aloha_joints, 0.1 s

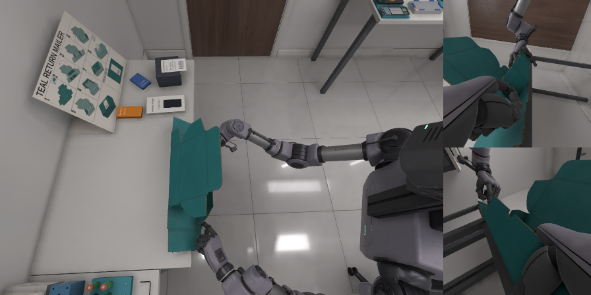R joints 42 -3 73 73 -69 -88, 697 -18 783, 56 59 -58, -6 73 68, 96, tips 16 -8 123, 26 105 124, 5 107 125, -16 107 122, -39 101 104. L joints 11 20 121 51 -55 -64, 588 241 783, 81 -4 -59, -28 86 -43, 0, tips 33 -78 94, 26 -109 122, 5 -40 64, -11 -37 59, -27 -36 55. Torso joints 199. Base. Camera 528 241 1667, 9 -39 -91, -95 -30 3
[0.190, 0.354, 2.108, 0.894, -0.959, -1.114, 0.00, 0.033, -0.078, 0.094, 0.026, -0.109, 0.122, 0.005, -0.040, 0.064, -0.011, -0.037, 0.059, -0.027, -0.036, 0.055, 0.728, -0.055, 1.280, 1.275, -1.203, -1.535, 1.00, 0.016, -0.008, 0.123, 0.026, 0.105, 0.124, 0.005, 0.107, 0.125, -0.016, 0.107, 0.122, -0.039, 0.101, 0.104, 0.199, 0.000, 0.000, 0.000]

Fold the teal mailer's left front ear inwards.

[0.344, 0.295, 2.046, 0.870, -1.163, -1.137, 0.00, 0.033, -0.078, 0.095, 0.026, -0.111, 0.121, 0.005, -0.040, 0.064, -0.011, -0.037, 0.059, -0.027, -0.036, 0.055, 0.750, -0.057, 1.211, 1.288, -1.201, -1.555, 0.88, 0.015, -0.008, 0.123, 0.026, 0.106, 0.124, 0.005, 0.087, 0.127, -0.016, 0.106, 0.122, -0.040, 0.102, 0.103, 0.198, 0.000, 0.000, 0.000]
